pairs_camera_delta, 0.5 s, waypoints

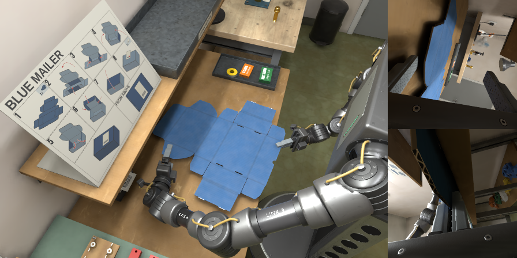R 367 72 1268, -94 25 -23, -2 63 78, 3. L -95 111 1167, 16 -66 74, 3 -74 -67, 100. Base. Camera 1073, 0 -59 -80

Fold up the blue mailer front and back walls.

R: position x=+1 y=-9 z=-11 rotation rx=-3.9 ry=-1.8 rz=+1.4 grip=-3 | L: position x=+20 y=-44 z=+35 | base forward=+0 left=+0 turn_left=+0.0
